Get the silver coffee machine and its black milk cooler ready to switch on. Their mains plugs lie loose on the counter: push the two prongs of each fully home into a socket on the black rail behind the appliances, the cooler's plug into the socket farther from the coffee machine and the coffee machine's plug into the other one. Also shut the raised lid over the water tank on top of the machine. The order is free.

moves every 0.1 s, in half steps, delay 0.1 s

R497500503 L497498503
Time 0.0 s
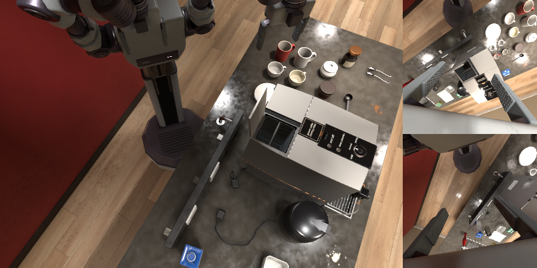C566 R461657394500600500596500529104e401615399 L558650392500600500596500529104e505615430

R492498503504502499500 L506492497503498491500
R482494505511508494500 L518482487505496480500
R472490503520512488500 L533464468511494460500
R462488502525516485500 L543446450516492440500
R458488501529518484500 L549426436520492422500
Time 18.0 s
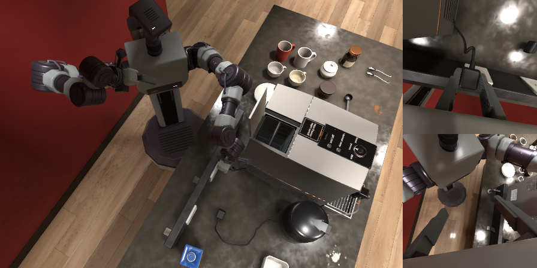C566 R446705394532585542594468493104e371682388 L526784338494600503452499412035e534704399

L496516504
L507522498
L511528494
L513538493
L514544491
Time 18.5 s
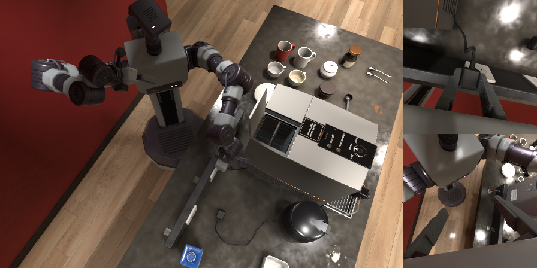C566 R445704395533585541594467493104e371682388 L525786339493600503452499412036e535705399

L511548494
L511544497
L508542500
L506538500499500496490
L510522496
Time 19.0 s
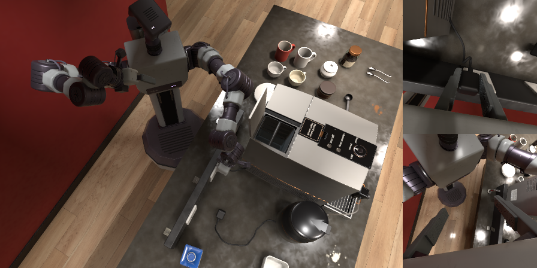C566 R445705394532585541594468493104e371682388 L527792338493600503452499412036e536710397

L514514488
L515522479
L512536473
L501550473
L494546477
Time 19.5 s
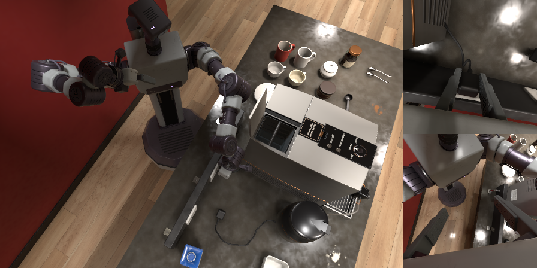C566 R445705395532585541594468493104e371683388 L529796335494600503452500412035e533713394

L488540486
L491526492
L496514496
hold
R501500501
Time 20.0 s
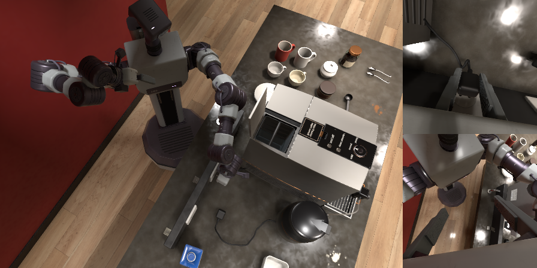C566 R445705395533585541594467493104e370682388 L528805329494600503452500412035e530720390

hold
L500498506
hold
hold
L499498504501500504500
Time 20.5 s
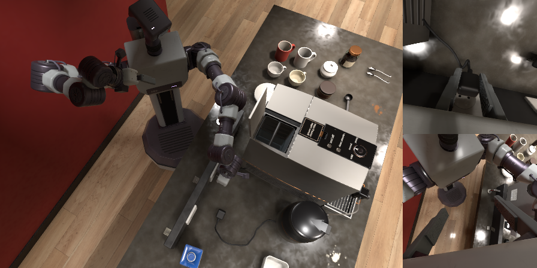C566 R445705394532585542594468493104e370683388 L528805329494600503452500412035e530720390

L497498506504500510500
L497496506506500511500
L497496506507500513500
L497496506506500511500
L496498507504500510500
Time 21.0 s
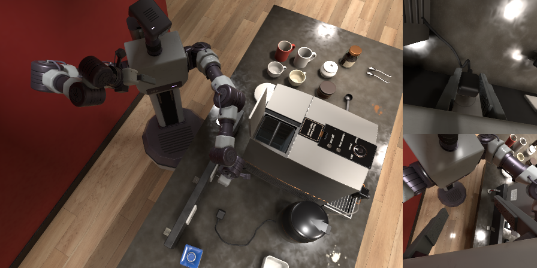C566 R445705394532585541594468493104e370683388 L527805330488599506452500412035e529721389

L496498507503500508500
L496500507503500506500
L494500506503500506500
L494502506503500506500
L492502509503500508500
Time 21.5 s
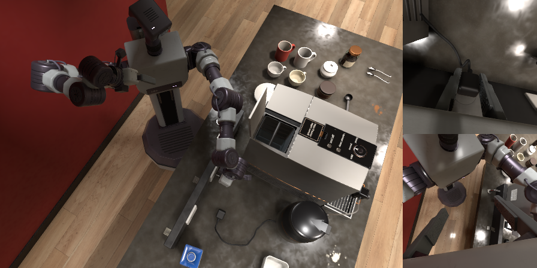C566 R445705394532585541594468493104e370683388 L526804330482598510452500412035e527723387

L487502510504498510500
L486502512506498511500
L482502513506500511500
L480502514506500511500
L476502516506500511500
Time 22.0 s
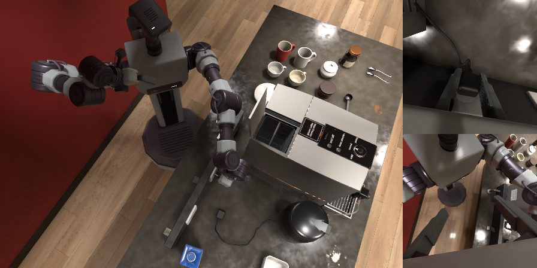C566 R445705394532585541594468493104e370683388 L524805331476596513453500412035e526726386

L472500520504500510500
L468500522
L462498525
R492498509 L457498528503502506500
R487498510 L452498529
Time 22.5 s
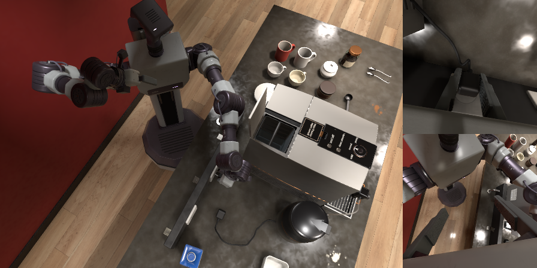C566 R447705394532585542594468493104e370682389 L524805332471595514454499411035e528725387

L448498530
L451498530
L452496529
L455500523
hold
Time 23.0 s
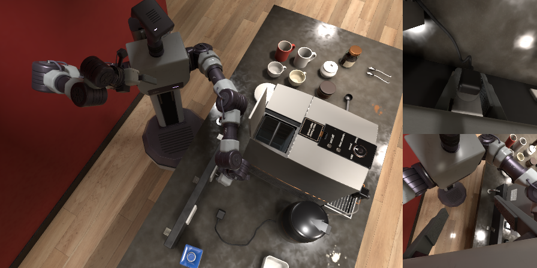C566 R446705394532585542594468493104e369682389 L522805333471595514453499411036e530724388

R493500504 L462502519
hold
L462500519
hold
L466502517
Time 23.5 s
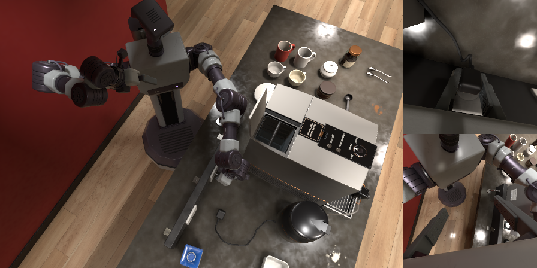C566 R446705394532585542594468493104e370682389 L522805333471595515453499412035e529724388

L475502512
L485500507503502503500
L496500499499502499500
L501498496497500497500
L506496497497500497500
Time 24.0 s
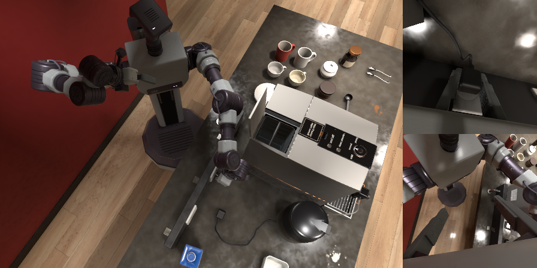C566 R445704395532585541594468493104e370682389 L522805333471595515452500412035e527725387

L510496498497500497500
hold
hold
L499498504500500500500
hold
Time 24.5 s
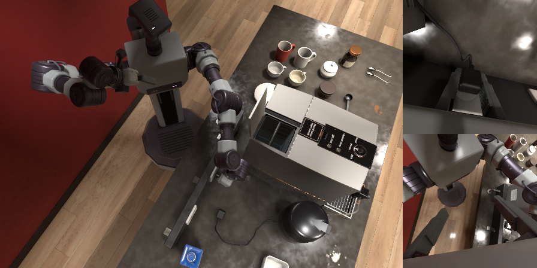C566 R446705394532585542594468493104e371683388 L523805332473595514453500412035e527725387

R496500504 L496498504
hold
hold
hold
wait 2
L497498503
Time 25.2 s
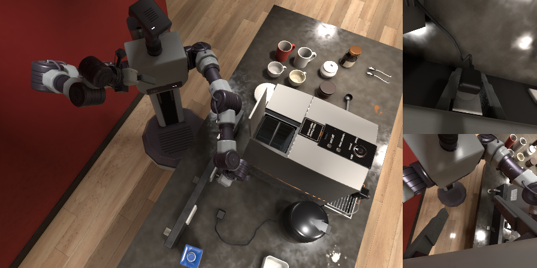C566 R445705394532585541594468493104e370683388 L523804332473595514452500412035e526725386

L496498504
L493500507
L493500507
L493498507
L493498507
L493498507
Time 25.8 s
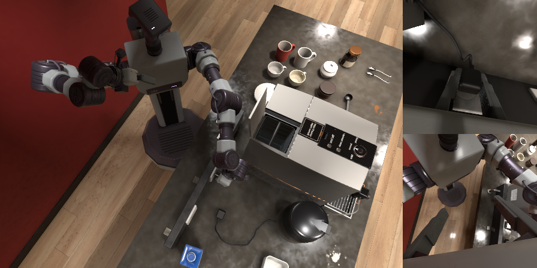C566 R445705394532585541594468493104e370683388 L522804332474595514452500412035e526725387

L493500507
hold
L493498507
hold
L493500507
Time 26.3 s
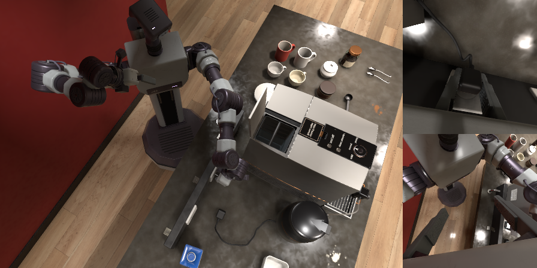C566 R445705394532585542594468493104e370683388 L522805333474595514453500412035e527724387

L492498506
hold
L493496507
L492498509
hold
L493500507
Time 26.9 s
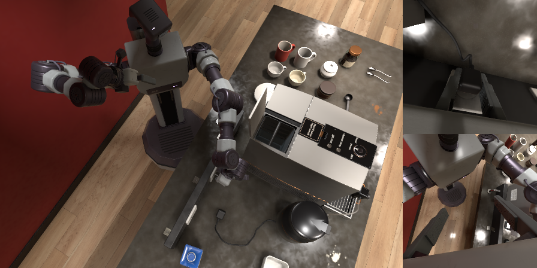C566 R445705394532585542594468493104e370683388 L522804333474596514453500412035e527724387

L492502509
L493502507
L492502506
L490502504
hold
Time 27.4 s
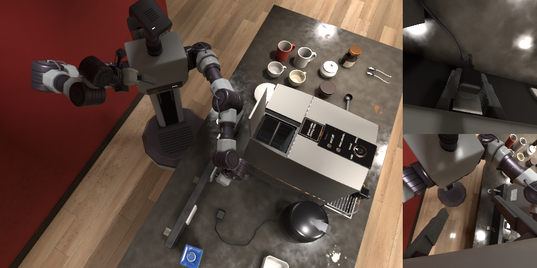C566 R445705394532585541594468493104e370682388 L522805333474595514453500412035e527724387

L490498502
hold
L489496503
L490496504
L492494509
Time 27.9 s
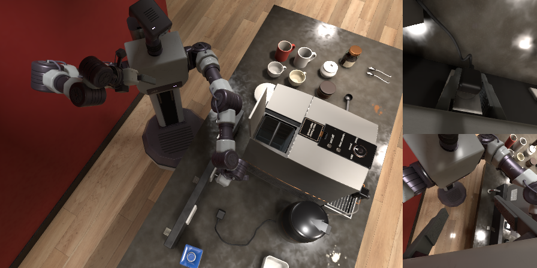C566 R445705394532585542594468493104e370683388 L522805332474596514453500412035e526725387

L493494510
hold
L493496510
L495498511
hold
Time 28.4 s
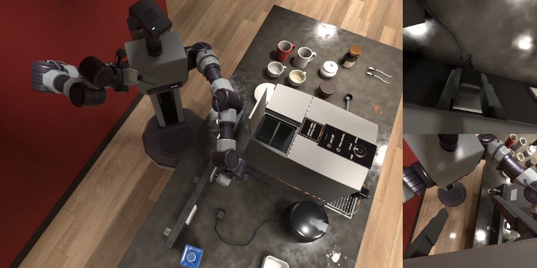C566 R445705394532585542594468493104e370683388 L522804333474596514453500412035e527724387

L495502511
L493502510
L492504509
L492504506
L490506504
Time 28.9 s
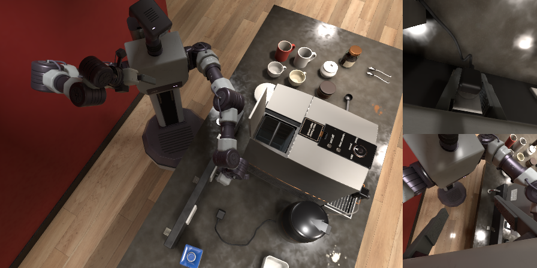C566 R445705394532585541594468493104e370682388 L522804333474595514453500412035e528724388

L490506504
L490504502
L489502500
hold
L493498504
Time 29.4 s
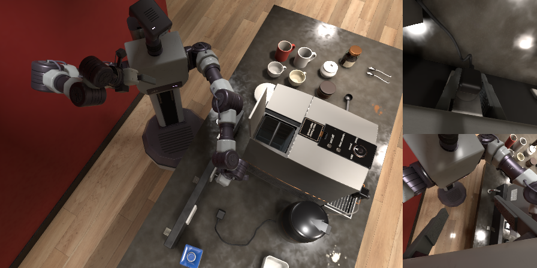C566 R445705394532585541594468493104e370683388 L522805333474595514453500412035e527725387

L493496507
L493496507501500501500
L492496509
L492498509
L492498509
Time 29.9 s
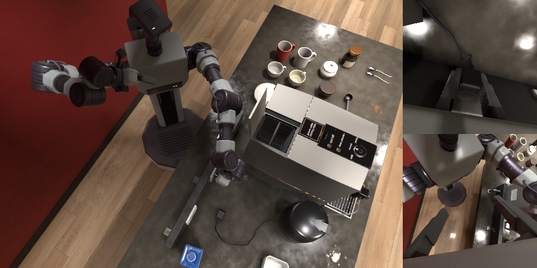C566 R445705394532585542594468493104e370683388 L521806333474595515452501412035e527725387

L493498507500500500500
L493498507
L493498507
L492500509500500500500
hold
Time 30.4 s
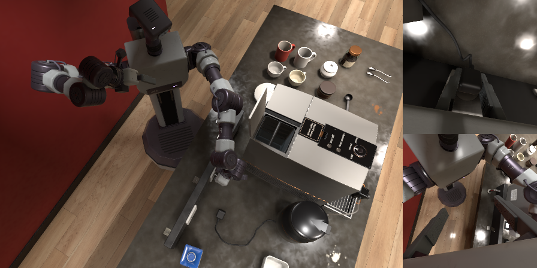C566 R445705394532585542594468493104e370683388 L521806333475596515452501412035e527725387

L492500509
L492500509499500501500
L490500510
hold
L489500511
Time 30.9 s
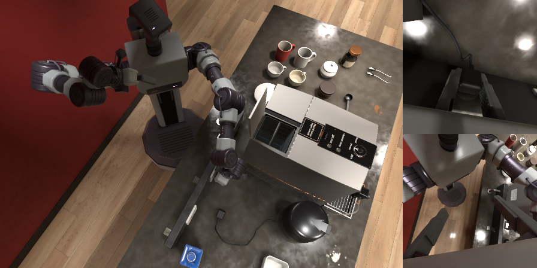C566 R445705394532585542594468493104e370683388 L520806333476596513453500412035e529724388

L489500509500500500500
hold
hold
hold
hold
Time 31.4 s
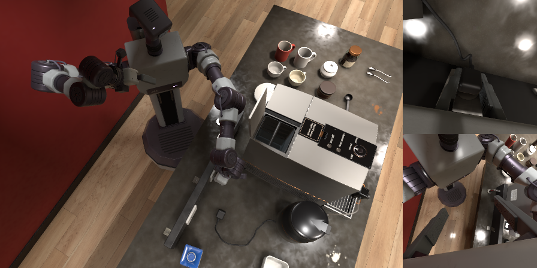C566 R445705394532585541594468493104e370682388 L520806333476596513453500412035e529724388

L490500507500500500500
hold
L489500509
hold
L489500509
L489500509499500501500
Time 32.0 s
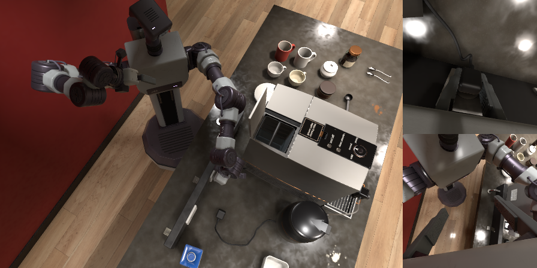C566 R445705394532585542594468493104e370683388 L520806334477596512453500412035e530723388

hold
L489500509
hold
L489498509500502500500
L490498507
hold
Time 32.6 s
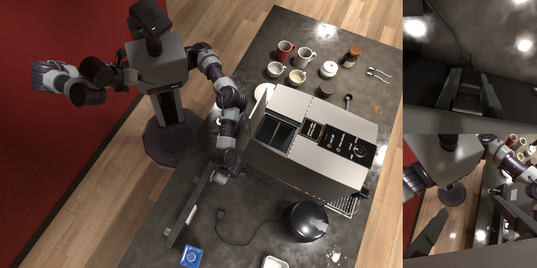C566 R446705394532585542594468493104e370682388 L519806334477596512454500411035e531723389

L492498506
hold
hold
hold
hold
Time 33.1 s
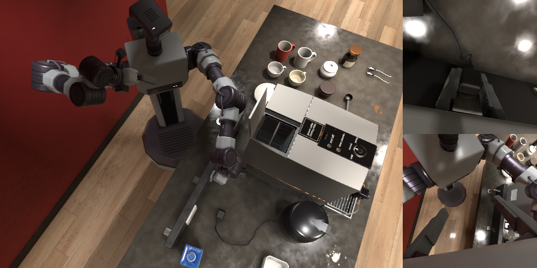C566 R445705394532585542594468493104e370683388 L519806334477597512454500411035e530723389

L497498506500500500500
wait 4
L499498504
hold
hold
hold
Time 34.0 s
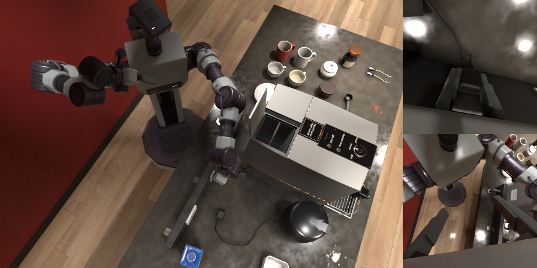C566 R445705394532585541594468493104e370683388 L519806334477597512454500411035e530723389

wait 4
L499498504500500500510
L499498504500500500507
hold
L500500506
hold
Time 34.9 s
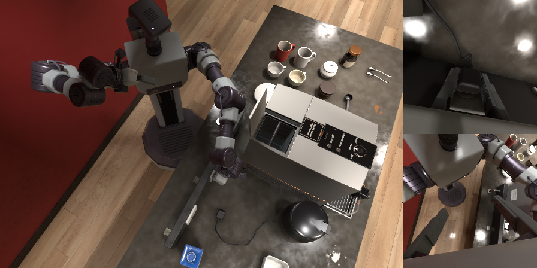C566 R445705394532585542594468493104e370683388 L519806333477597512454500411042e530723388

L503500506
L506500503
L510498498
L513498496500500500478
L510498498
L504500501
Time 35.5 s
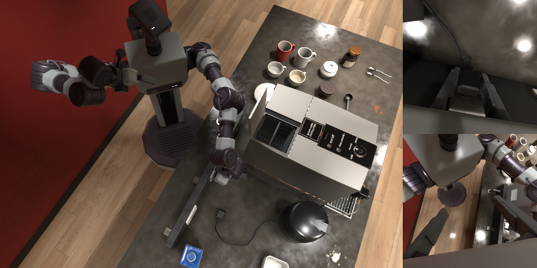C566 R445705394532585541594468493104e370683388 L521805333477596512454500411041e529724388

hold
hold
hold
hold
L499498504
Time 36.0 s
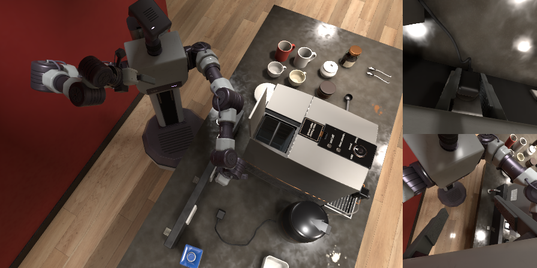C566 R445705394532585541594468493104e370683388 L521806333477597512454500411035e528724387

L494498506
L489500509
L483500512
L479500513
L475500515
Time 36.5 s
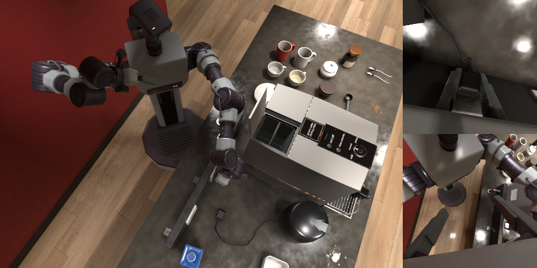C566 R446705394532585542594468493104e371683388 L522806333477597512454500411035e529723388

L471500516500502503500
L469500517
L466500517
L463500518
L463500518
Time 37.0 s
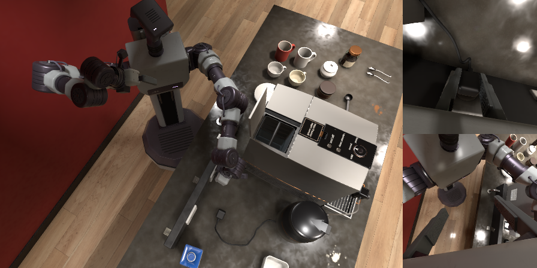C566 R446705394532585542594468493104e370682389 L521806333477597512454500411035e531723389

hold
L473500513
hold
hold
L486498509501500501509
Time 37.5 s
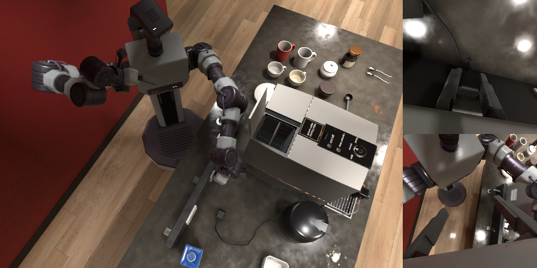C566 R446705394532585542594468493104e370682389 L520806334477597512454500411035e531723389

L496498504500500500517
L500498503
hold
hold
hold
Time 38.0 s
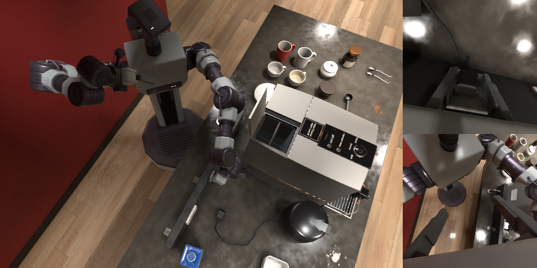C566 R444705395533585541594467493104e370683389 L519805333477597511453499412050e530723388

L506492506
L507480501
R497500503 L507464498
L508456497
R499500504 L511454497
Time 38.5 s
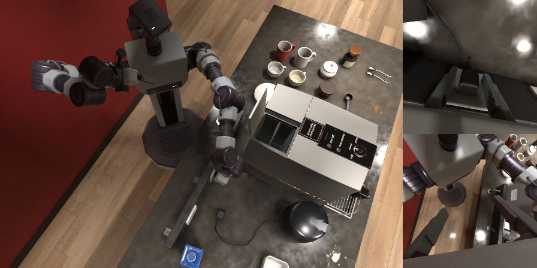C566 R445705394532585542594468493104e371683388 L521803333477597512454500411052e528722388

L514458494497502500500
L511468477486512500500
L509478456470526499503
L506488436457544495500
L503490425449558489503
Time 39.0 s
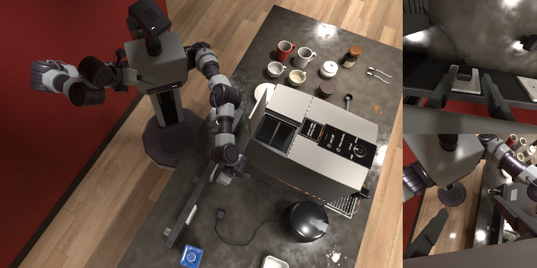C566 R445705394533585541594467493104e371682388 L523794329478597508450495414052e526718389

L497494425449570484500
L495498428450576482500e516508501
L493504432454580478500e513522496
L496508432456580477504e513528493
L499510432457578475500e507530490
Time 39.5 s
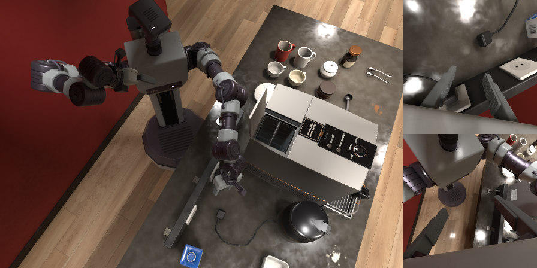C566 R445705395533585541594467493104e370682388 L523793310484596478410477464058e531717391

L503514436461572477500e505536489
L505522443469562478500e497546483
R500498503 L506528453476552482500e487548479
L504528465483540486500e481548479
L504524476489528489500e481542482
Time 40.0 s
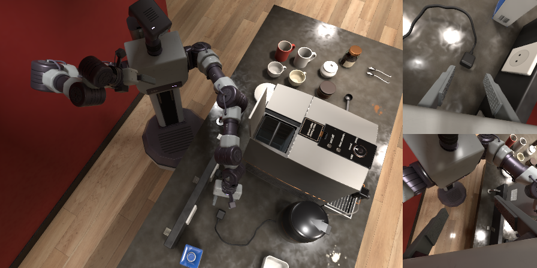C566 R445705394532585541594468493104e371682388 L524797296484591461402491519062e532725388

L500512489
L500504497497504497500
hold
hold
hold
